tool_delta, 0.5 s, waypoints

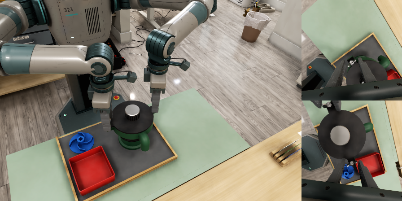R -117 614 488, 0 100 0, 1 0 -100, 44. L 45 613 578, 0 100 0, 1 0 -100, 44. Base. Camera 781, 4 72 70, 100 -5 0

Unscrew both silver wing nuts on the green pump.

R500500500500500648500 L500500500500500648501 B500500500
